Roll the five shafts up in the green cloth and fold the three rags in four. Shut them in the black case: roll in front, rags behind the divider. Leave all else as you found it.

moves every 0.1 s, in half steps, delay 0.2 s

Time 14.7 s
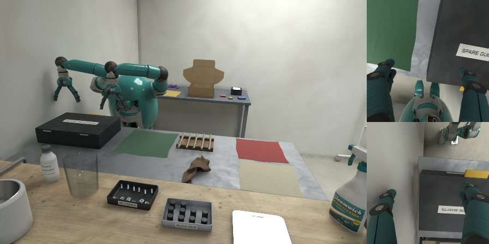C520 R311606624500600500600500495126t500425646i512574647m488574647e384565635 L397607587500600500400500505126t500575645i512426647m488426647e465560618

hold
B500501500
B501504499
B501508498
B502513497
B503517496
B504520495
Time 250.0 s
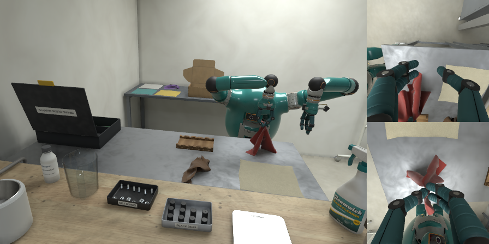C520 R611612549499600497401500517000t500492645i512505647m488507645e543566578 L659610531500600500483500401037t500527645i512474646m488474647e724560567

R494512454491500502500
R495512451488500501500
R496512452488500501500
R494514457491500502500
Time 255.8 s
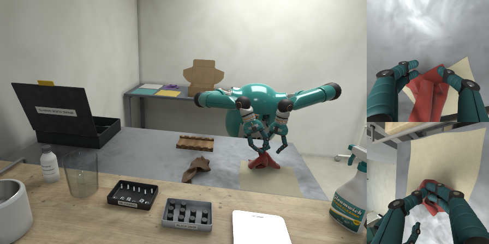C520 R593624499541584465410544501000t500492645i512505647m488506645e526588579 L618638525486599498568508427037t500527645i512474646m488474647e695565553

R497502505499500496500 L493518485496520521500
L493518488496516518500
R498502501500498497500 L495518491497510510500
R500500503 L496518495498506504500
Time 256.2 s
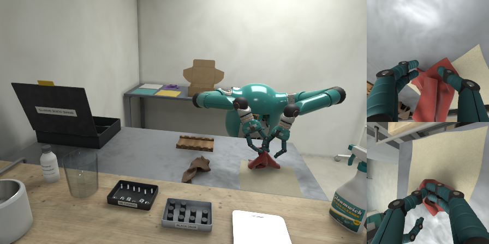C520 R593624500544583465412547500000t500492645i512505647m488506645e524589580 L616642522471596498554514417037t500527645i512474646m488474647e701570552

R500502503 L498518497
R501502504 L499518498
R501502504 L499516498
R501502504 L500516500
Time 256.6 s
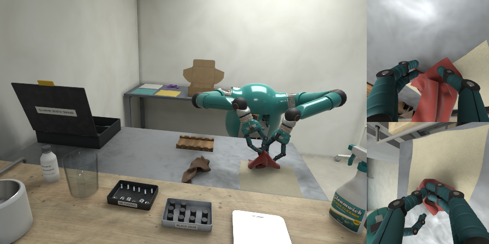C520 R593625500545582465412547499000t500492645i512505647m488506645e524589581 L615646522469595498552515416037t500527645i512474646m488474647e701573551

L500514500
R501502502 L500512500
hold
L500506500
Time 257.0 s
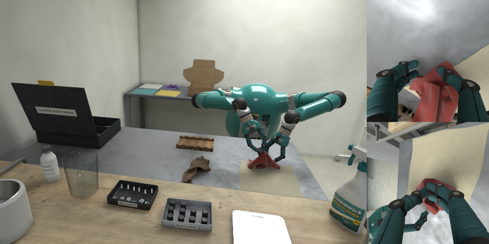C520 R593625501545582465412547499000t500492645i512505647m488506645e523589581 L615648522469595498552515416036t500527645i512474646m488474647e701574551

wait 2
Lt500502501
R501500504 L502504506
R504500515 L506504518
R504500522502500499500 L514506527
R507500525 L516506533
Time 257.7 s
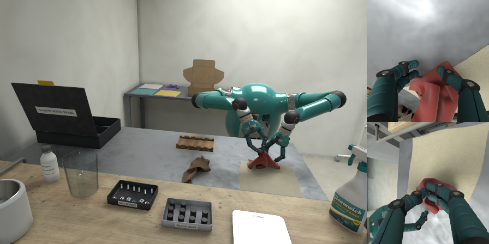C520 R593625502545582465412547499000t500492645i512505647m488506645e523589581 L615648522469595497552514416037t500527645i512474646m488474647e701574551

R509500528503500500500 L518506536
R509500531503500500500e487486513 L520506538
R510500533503500500500e489486511 L522506541
R510500535504500499500 L522506544
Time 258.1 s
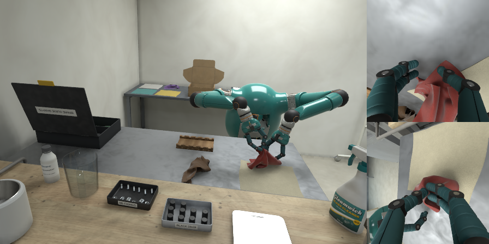C520 R595625508545583466412548500000t500492645i512505647m488506645e520588584 L619648529469595497551514415037t500528646i512474646m488474647e706572553

R510500535 L520506545
R510500535 L522506544
R512498534503500500500 L523506546e521488514
R512498534504500499500 L523506546
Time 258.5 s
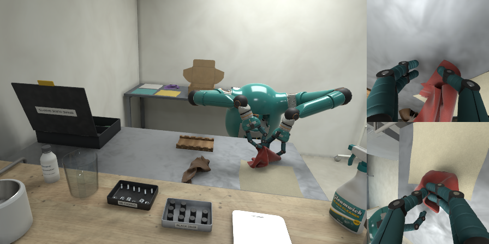C520 R597625515545583468412548501000t500492645i512505647m488506645e517587586 L623648538469595497551514415037t500528646i512474646m488474647e711570555

R510500533 L522506544
R510502533 L520506542
R509502531503500500500 L518506539
R508500529 L518506536
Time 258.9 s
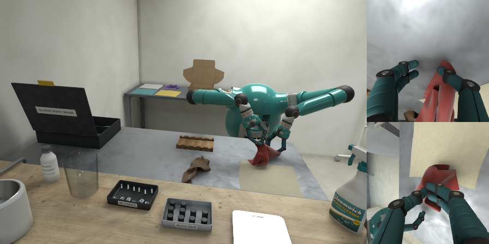C520 R599625523546583469413548502000t500492645i512505647m488506645e515586588 L627648547469595497552514415037t500528646i512474646m488474647e716567558

R507498525503500500500 L516506533
R506500521 L515506529
R505500513 L512506521
R502500506
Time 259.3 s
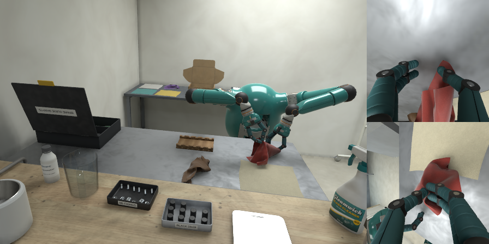C520 R601625529545584470412548503000t500492645i512505647m488506645e514585589 L630648554469595497551514415037t500528646i512474646m488474647e719567560

R501500502
hold
hold
hold
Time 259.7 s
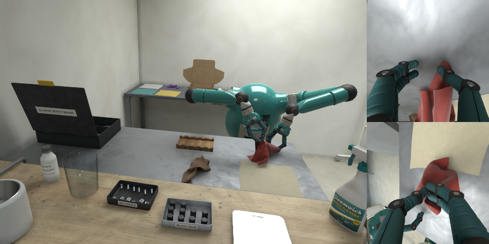C520 R602625530545584470412548503000t500492645i512505647m488506645e514585589 L631648555469595497551514415037t500528646i512474646m488474647e720567561

hold
hold
hold
hold
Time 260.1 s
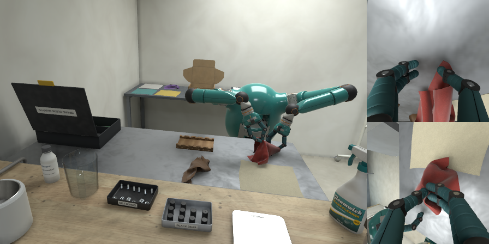C520 R602625530545584471412548503000t500492645i512505647m488506645e514585589 L631648555469595497551514415037t500528646i512474646m488474647e720567561

hold
hold
hold
hold
